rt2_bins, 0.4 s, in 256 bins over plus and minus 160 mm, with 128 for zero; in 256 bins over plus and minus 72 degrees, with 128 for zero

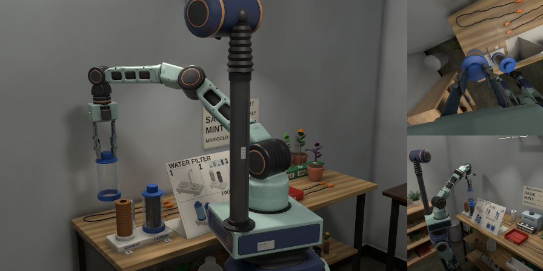R 502 420 335, -1 -1 -100, 16 -99 1, 40. Base. Camera -1157 584 777, 93 -30 -23, -31 -95 -1

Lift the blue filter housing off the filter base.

0 152 138 53 128 127 66 208 128 128 128
